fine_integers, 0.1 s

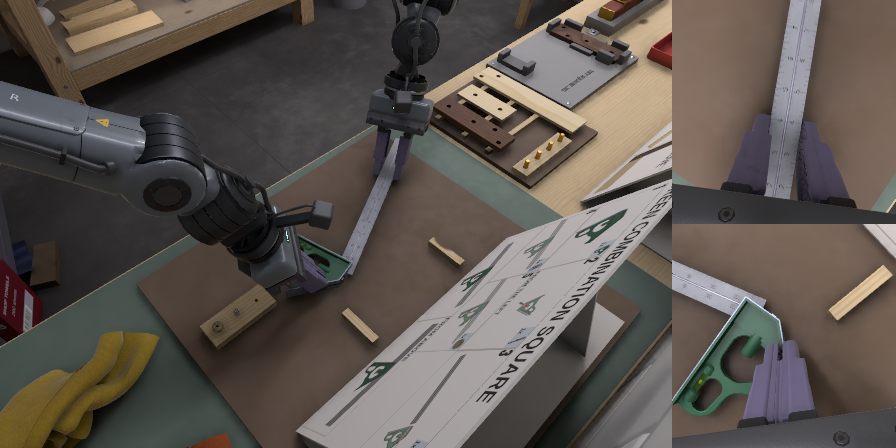R 553 -55 40, 24 41 -88, 86 -50 0, 2. L 467 188 28, 20 -39 -90, -90 -44 0, 25. Base. Camera 850 -277 622, -47 42 -78, 68 73 -1
55338,-5523,4008,-24572,-14149,-6129,195,46677,18778,2783,24216,-15043,5591,2463,0,0,0

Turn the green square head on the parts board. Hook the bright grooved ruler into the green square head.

55311,-5516,4021,-24566,-14146,-6144,0,46203,18284,2832,24378,-14823,5642,11,-1,-2,0
